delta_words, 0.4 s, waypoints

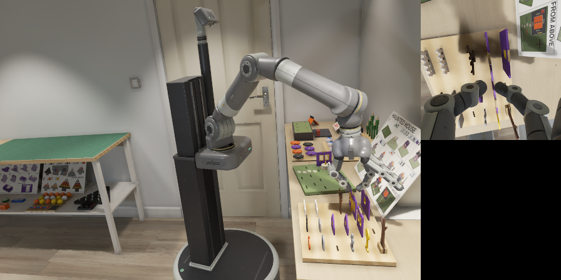R 410 506 910, 8 100 0, 92 -8 -40, 12, tips 0 -19 176, 30 123 159, 0 16 178, -30 125 157. Base. Camera 649, -4 31 95, 99 12 0

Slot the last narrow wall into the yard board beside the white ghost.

R left 7 down 18 near 67 tipnear 2 ccw 11 close 1t500500500i500503497m500500500r500500500 B500500500
